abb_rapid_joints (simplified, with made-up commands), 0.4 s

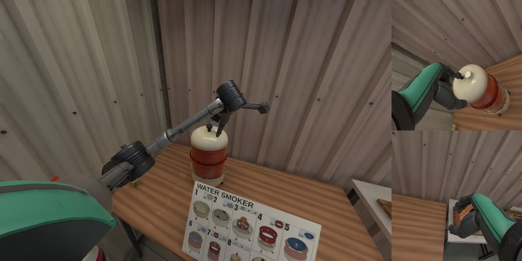R joints 70 91 -66 103 -94 36 -149, 534 -421 404, 32 31 -90, 94 -20 27, 40, tips 15 19 124, 23 74 126, 6 74 125, -10 40 66, -21 39 59. L joints 66 35 -44 108 15 -112 51, 550 228 458, 18 27 -94, -87 -40 -28, 46, tips 15 -5 125, 15 -89 125, 7 -43 74, -10 -41 66, -21 -39 59. Torso joints 346. Base. Head 32 26. Camera 94 49 693, 75 47 -46, 53 -85 -2
T_ROB_R: MoveAbsJ [70.4,91.0,-66.1,102.9,-93.7,35.9,-149.3], v10, fine, tool0;
T_ROB_R: g_MoveTo 39.9;
T_ROB_R: Set_thumb [14.9,19.1,124.2];
T_ROB_R: Set_index [23.4,73.7,125.5];
T_ROB_R: Set_middle [6.1,74.3,125.0];
T_ROB_R: Set_ring [-9.6,40.5,65.6];
T_ROB_R: Set_little [-21.5,39.3,59.3];
T_ROB_L: MoveAbsJ [65.5,34.6,-43.5,108.0,14.7,-112.4,51.2], v10, fine, tool0;
T_ROB_L: g_MoveTo 46.2;
T_ROB_L: Set_thumb [14.7,-4.7,124.8];
T_ROB_L: Set_index [15.2,-88.7,125.5];
T_ROB_L: Set_middle [6.5,-43.2,74.0];
T_ROB_L: Set_ring [-9.8,-40.6,65.5];
T_ROB_L: Set_little [-21.4,-38.9,59.3];
Set_torso [346.3];
Set_base [0.0,0.0,0.0];
Set_head [31.8,25.8];

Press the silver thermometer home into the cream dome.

T_ROB_R: MoveAbsJ [70.4,91.0,-66.0,103.0,-93.8,36.0,-149.2], v10, fine, tool0;
T_ROB_R: g_MoveTo 40.1;
T_ROB_R: Set_thumb [15.4,18.5,124.3];
T_ROB_R: Set_middle [6.1,74.3,124.8];
T_ROB_R: Set_ring [-9.6,40.4,65.7];
T_ROB_R: Set_little [-21.3,39.4,59.4];
T_ROB_L: MoveAbsJ [64.3,35.5,-44.1,113.1,12.9,-114.6,52.9], v60, fine, tool0;
T_ROB_L: g_MoveTo 46.9;
T_ROB_L: Set_thumb [14.8,-4.6,124.8];
T_ROB_L: Set_index [15.2,-88.8,125.4];
T_ROB_L: Set_middle [6.5,-43.2,74.1];
T_ROB_L: Set_ring [-9.8,-40.6,65.7];
T_ROB_L: Set_little [-20.8,-38.9,58.9];
